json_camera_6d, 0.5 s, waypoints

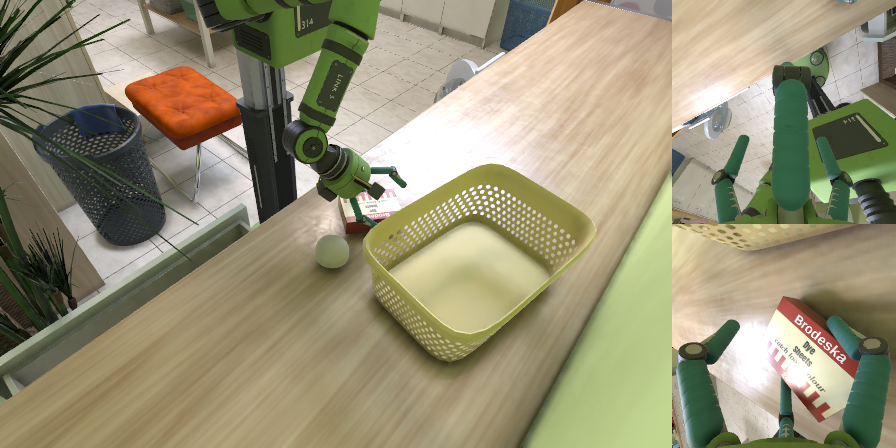R 95 -45 845, 65 42 63, -21 90 -38, 102. L 179 -516 746, -2 68 73, -67 53 -51, 102. Camera 1533, 2 -68 -73
{"right": {"position": [0.095, -0.045, 0.845], "rotation": [0.728, -0.113, -0.676, -0.212, 0.900, -0.380], "gripper": 0.102}, "left": {"position": [0.179, -0.516, 0.746], "rotation": [0.739, 0.501, -0.451, -0.674, 0.532, -0.513], "gripper": 0.102}}

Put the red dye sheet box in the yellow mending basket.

{"right": {"position": [0.097, -0.038, 0.853], "rotation": [0.728, -0.113, -0.676, -0.213, 0.900, -0.380], "gripper": 0.102}, "left": {"position": [0.179, -0.516, 0.746], "rotation": [0.739, 0.501, -0.451, -0.674, 0.532, -0.513], "gripper": 0.102}}
